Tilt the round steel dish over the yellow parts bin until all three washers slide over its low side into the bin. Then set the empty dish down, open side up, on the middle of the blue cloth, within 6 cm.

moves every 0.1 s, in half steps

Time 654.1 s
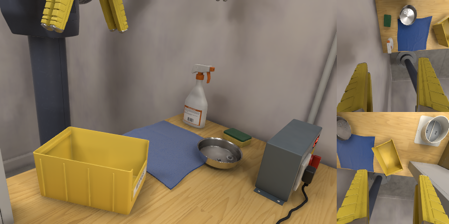C522 R460512371500600500437500422110e475474454 L534484487500600500437500422110e477427551

R500500500500500500460
R506504503500496500460
R515512506500490500460
R529524512502482498500
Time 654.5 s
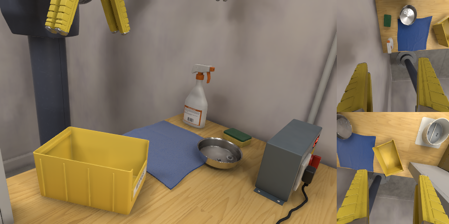C522 R462513372500600500441500419110e475475454 L534484487500600500437500422110e477427551

R540534516505474497500
R555546522509470495500
R571558529511468496500
R580566534513470494460
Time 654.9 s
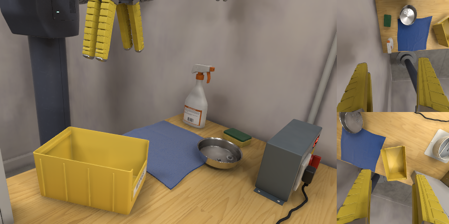C522 R474524377502600507460507409092e475479458 L534484486500600500437500422110e477427551

R584570536513476494460
R584570536515484494460
R584572536515492494460
R586570535515498494466
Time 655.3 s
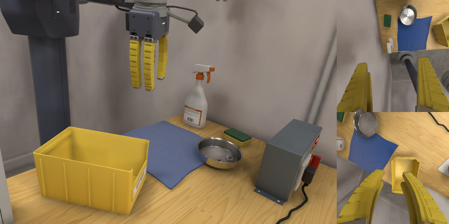C522 R492538385504598518470518406038e475487459 L534484486500600500437500422110e477427551

R584570534513504494500
R584570534513510492500e493556491
R584570534513514492500
R584572534513516492500
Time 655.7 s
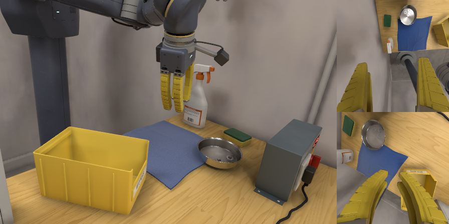C522 R509553392509596527465528411026e474499457 L534484486500600500437500422110e477427551

R584574534513516492500
R582576534514518490500
R578578534514518490500
R572584535514516490500
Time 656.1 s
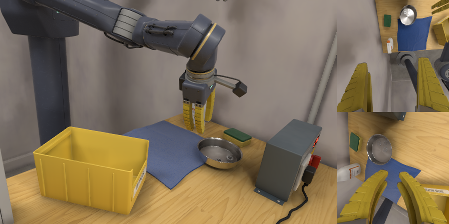C522 R526569400516592535457538418026e470513452 L534484486500600500437500422110e477427551

R568586532514514490500
R556584530512512490500
R541574524510508489500
R526558518
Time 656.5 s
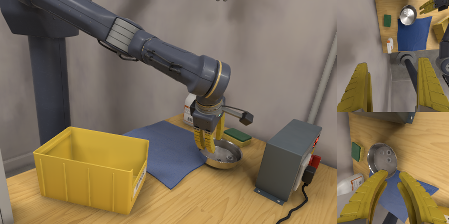C522 R536586406523588542455548425026e466520446 L534484487500600500437500422110e477427551

R515538508503504494500
R508522503
R502514502
hold
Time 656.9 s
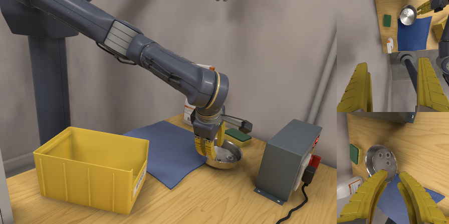C522 R537590407525587542454549426026e465522445 L534484486500600500437500422110e477427551

hold
hold
R502510502
R503522507
R503536510
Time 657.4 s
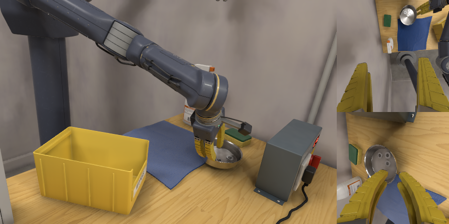C522 R538592408525587542454549426026e464523445 L534484486500600500437500422110e477427551

R504544513498500500500
R506550513
R508550513
R507540509
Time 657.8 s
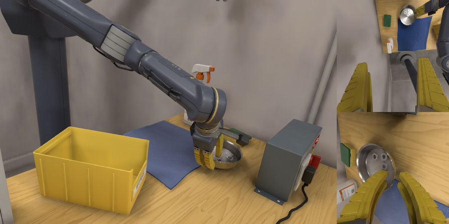C522 R539602411525588541454548425026e462526442 L534484486500600500437500422110e477427551

R505528509
R503514505
hold
hold
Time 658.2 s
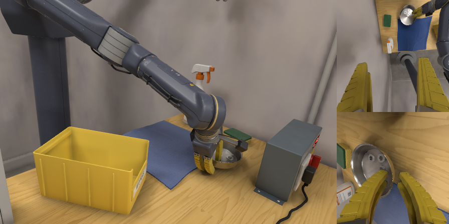C522 R539606412525588541454548425026e461527440 L534484486500600500437500422110e477427551

R500500500500500500473
hold
hold
hold
hold
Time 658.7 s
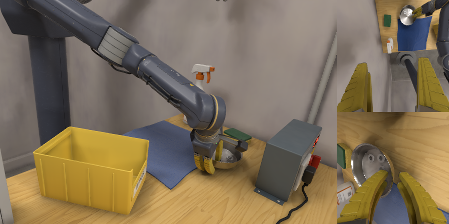C522 R539606412525588541454548425022e461527440 L534484486500600500437500422110e477427551

hold
hold
hold
hold
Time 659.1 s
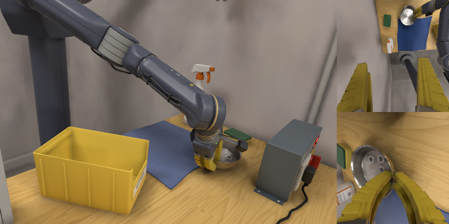C522 R539606412525588541454548425001e461527440 L534484486500600500437500422110e477427551

hold
R500490500
R500478500502498498500
R498458500505498497500
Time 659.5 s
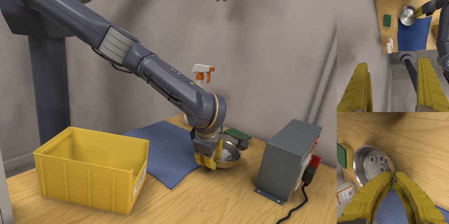C522 R539604412525588541455548425001e462527441 L534484486500600500437500422110e477427551

R492442497509498495500
R479422489509498495500
R461412478509496495500
R442414469507492497500
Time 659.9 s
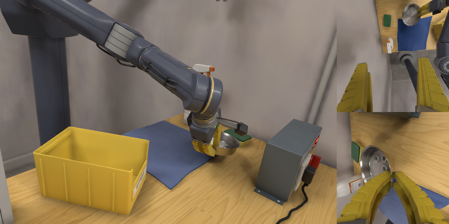C522 R535590409528585546458553427002e465524448 L534484486500600500437500422110e477427551

R427424461504488501500
R416434455502486500500
R410440450502486500500e513460492
R407446448502488500500e527420484
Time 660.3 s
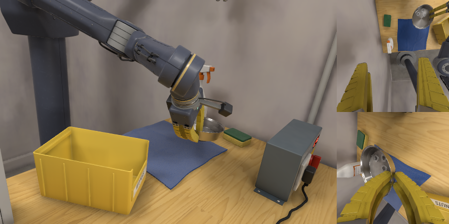C522 R518576401524584548465554424002e467521450 L534484486500600500437500422110e477427551

R406448450502486502500e528398474
R402454451502486502500e519408464
R398462449502486502500e508422457
R396474448502486502500e502436448
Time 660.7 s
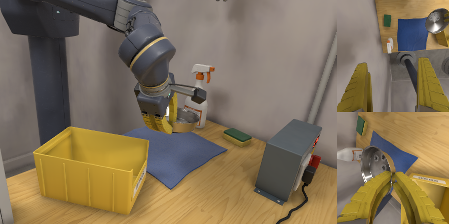C522 R499567391520584550472554421002e471503444 L534484486500600500437500422110e477427551

R395480446501486506500e496446443
R395484446500486514500
R395484446497486522500
R398482449494486529500
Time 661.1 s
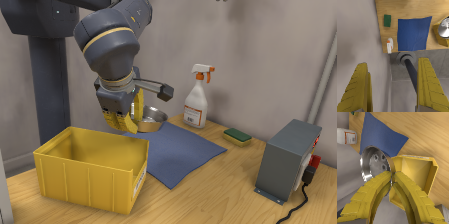C522 R477564380508586551475551418002e470494434 L534484486500600500437500422110e477427551

R402482451493488535500
R410482452492490539500
R416482455490490539500
R427482463491492537500
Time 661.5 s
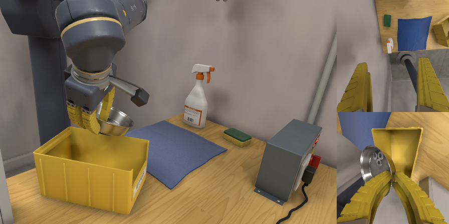C522 R459560371482587545470539413002e468494429 L534484486500600500437500422110e477427551

R438484471491496533500
R453488477494498527500
R466490483495498520500
R481494491
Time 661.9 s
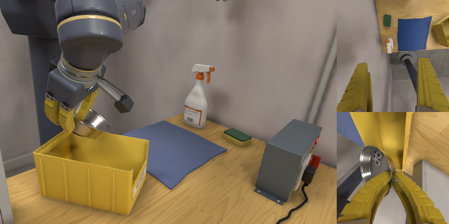C522 R448558366464585540465527410002e467497428 L534484486500600500437500422110e477427551

R492498497499500504500
hold
R502498500502500500500
R502498500502500500500
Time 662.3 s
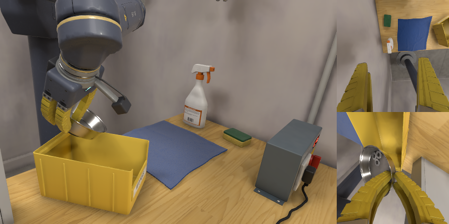C522 R447558365463584539465526410002e467498428 L534484486500600500437500422110e477427551

R500498500499500506500
R498498498498498512500
R498496498495498520500
R498494498492498527500
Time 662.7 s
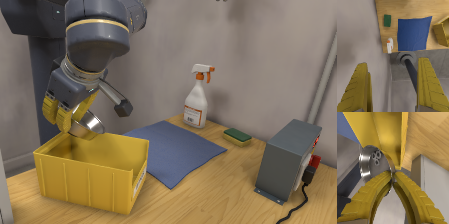C522 R447557365456582537464521409001e467500429 L534484486500600500437500422110e477427551

R500492500489498533500
R500492500489496537500
R500494498489496537500
R500496498489494537500
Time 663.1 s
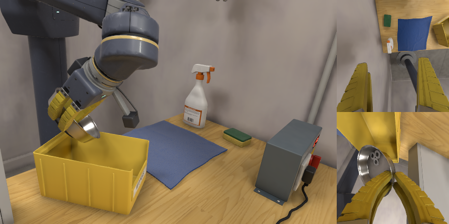C522 R447556365436571529463504407001e467505432 L534484486500600500437500422110e477427551

R500498498487494534500
R500498500485492534500
R500500500485490534500
R502500500485488534500
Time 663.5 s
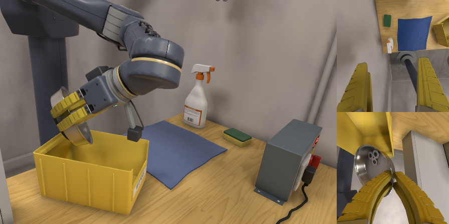C522 R447556364419556518469485406001e466513434 L534484486500600500437500422110e477427551

R504498501485488534500
R504494501485488534500
R508492501485486534500
R512494504487486534500
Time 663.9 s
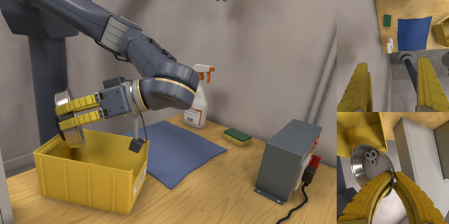C522 R448555364407536504483468407001e464520437 L534484486500600500437500422110e477427551

R514494504487486532500
R512494504487484532500
R512492504487484534500
R512494504489484535500
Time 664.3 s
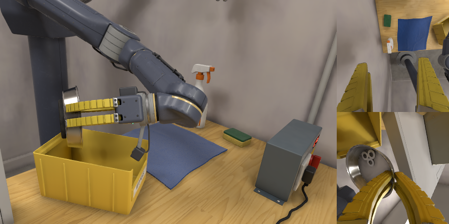C522 R451554365401513491503457410001e462526440 L534484487500600500437500422110e477427551

R512496504489486531500
R512498504490488529500
R510498503493490523500
R506500501495494518500
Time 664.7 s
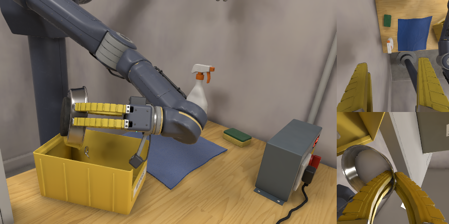C522 R454554366402492482520453414001e459531440 L534484486500600500437500422110e477427551

R502498502
hold
hold
hold
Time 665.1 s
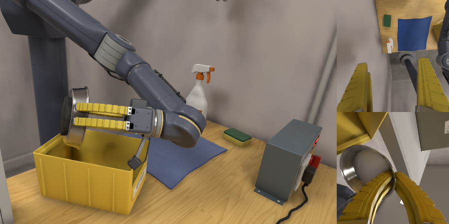C522 R454553366403488481522452415001e459532440 L534484486500600500437500422110e477427551

R509488509502500498500e512484514
R517478521503502492500
R524474530507502483500
R524480532510504475500
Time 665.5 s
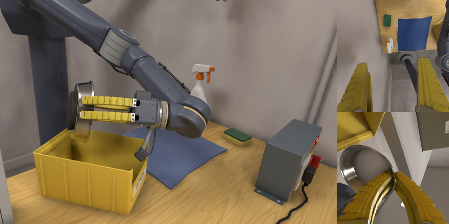C522 R457550370402495482519453414001e462528444 L534484487500600500437500422110e477427551

R529484535515506470500
R533488539517506468500
R534492541519506466500
R534498543519506466500
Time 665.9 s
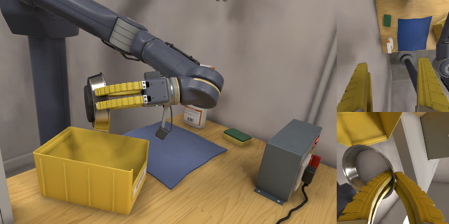C522 R463548378403520486505460409001e468518452 L534484486500600500437500422110e477427551

R536504544521506467500
R538506544521504467500
R540508546523504467500
R540510546525502469500
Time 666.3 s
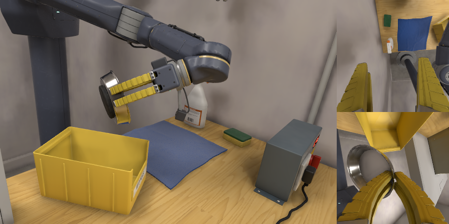C522 R471549387410544494494474404001e471510457 L534484487500600500437500422110e477427551

R542512547525500469500
R544512547525498469500e510464526
R546514547527496470500e508468525
R545518549526494472500e506474525
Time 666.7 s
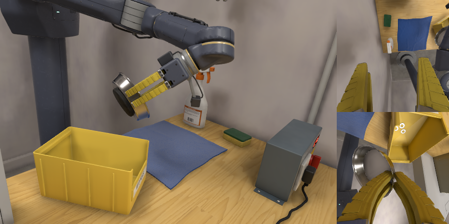C522 R480552397422563502492493401001e473504463 L534484486500600500437500422110e477427551

R545522549526492472500e504484527
R545526549526490472500e502490527
R546532547524488471500e500496524
R546538547524486473500e499500522
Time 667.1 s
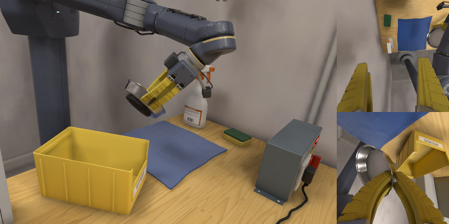C522 R489558407437577509499511401001e474502468 L534484486500600500437500422110e477427551

R545542549526486473500e499506518
R544546547528486476500e498510512
R540550544528486476500e497512506
R538554542528484476500e495516503
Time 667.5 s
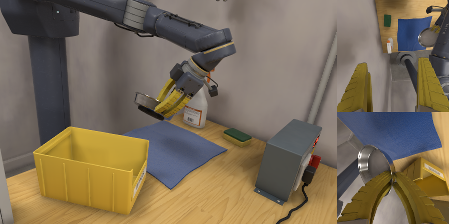C522 R498568416450585518513528405001e473504471 L534484486500600500437500422110e477427551

R538558542528484476500e496520497
R537560538530484476500e496524489
R534564533529484478500e493526479
R530568529529484478500
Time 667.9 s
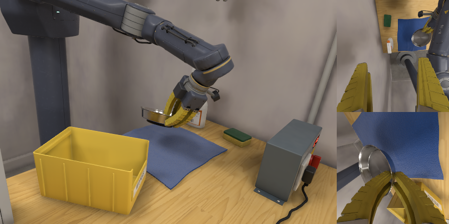C522 R506580424461587530530543415001e472509469 L534484486500600500437500422110e477427551

R528570526531484480500
R525570520529484482500
R518564513522488485500
R511558506516494490500
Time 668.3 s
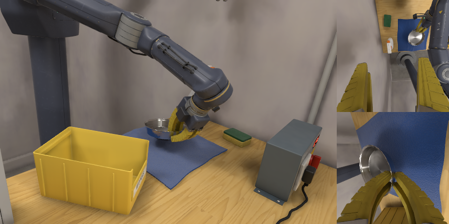C522 R511595429468585543545553428001e469517458 L534484486500600500437500422110e477427551

R506546501
R502536498
R502522498
R501516496
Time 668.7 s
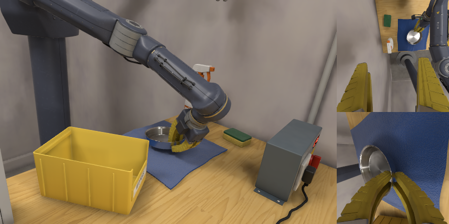C522 R512603429470584545546554430001e466522451 L534484487500600500437500422110e477427551

hold
hold
hold
R498500500500500500520
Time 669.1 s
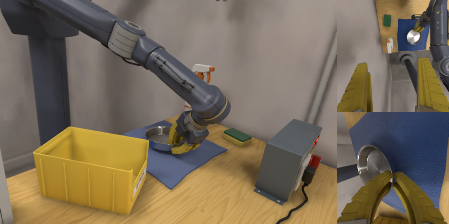C522 R512604429470584545546554430001e466522450 L534484487500600500437500422110e477427551

hold
hold
hold
hold
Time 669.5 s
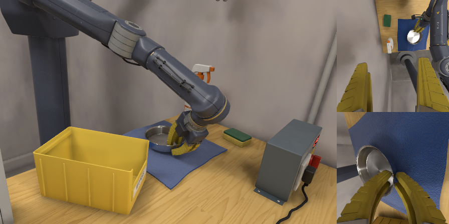C522 R512604429470584545546554430017e466522451 L534484486500600500437500422110e477427551

hold
R502498500
R505482497
R507462491500500500522
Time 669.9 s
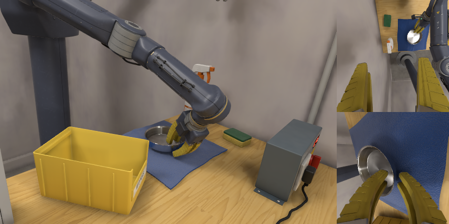C522 R512603429470584545546555430027e466522450 L534484486500600500437500422110e477427551

R510436485
R509420483500500500540
R508408487500498500540
R505410493500498500540
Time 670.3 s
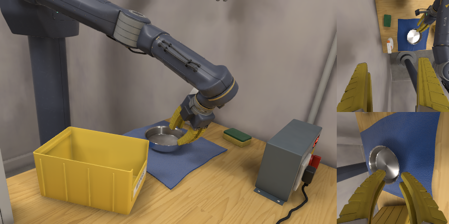C522 R514587426470584545547554430043e470513454 L534484486500600500437500422110e477427551

R503426496500500502540
R502446498500500502540
R500472500500500502540
R500490500500500500537
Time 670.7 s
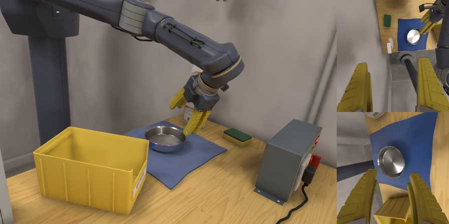C522 R515575425470584545547554430084e472505457 L534484486500600500437500422110e477427551

hold
hold
hold
hold
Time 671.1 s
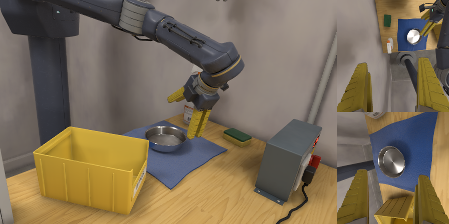C522 R515575425470584545547554430110e472505457 L534484486500600500437500422110e477427551

hold
hold
hold
hold
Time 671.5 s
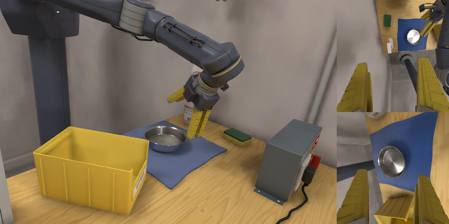C522 R515575425470584545547554430110e472505457 L534484486500600500437500422110e477427551

hold
hold
hold
hold
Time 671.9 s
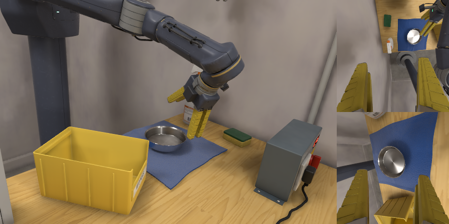C522 R515575425470584545547554430110e472505457 L534484486500600500437500422110e477427551

done
